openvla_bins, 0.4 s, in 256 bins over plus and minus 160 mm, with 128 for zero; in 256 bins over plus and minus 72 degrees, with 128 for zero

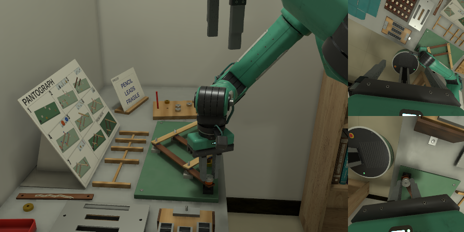R 93 155 928, 0 92 40, -94 13 -31, 23. L 91 -150 653, 1 92 40, -21 -39 90, 110. Base. Camera 1361, 0 -92 -40

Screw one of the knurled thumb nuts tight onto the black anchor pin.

128 127 128 127 130 129 35 128 128 128 128 128 128 255 128 128 128
